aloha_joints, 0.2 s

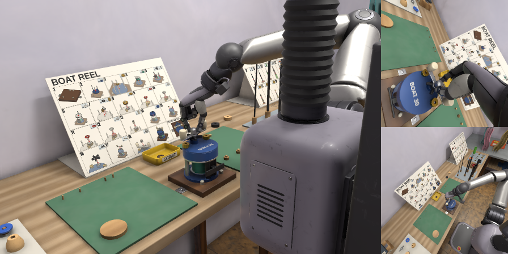R joints 170 57 26 132 -74 -44 28, 410 -129 134, -1 0 -100, 87 49 -1, 4, tips 11 28 104, 13 50 106, 6 38 53, -8 36 47. Torso joints 598. Base. Camera -158 409 429, 69 -64 -35, -69 -72 -5
[2.958, 0.998, 0.447, 2.305, -1.294, -0.767, 0.495, 0.05, 0.011, 0.028, 0.104, 0.013, 0.050, 0.106, 0.006, 0.038, 0.053, -0.008, 0.036, 0.047, 0.598, 0.000, 0.000, 0.000]

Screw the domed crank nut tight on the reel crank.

[2.915, 0.857, 0.562, 2.377, -1.555, -0.964, 1.282, 0.00, 0.014, 0.039, 0.101, 0.015, 0.038, 0.102, 0.006, 0.038, 0.053, -0.008, 0.035, 0.048, 0.598, 0.000, 0.000, 0.000]
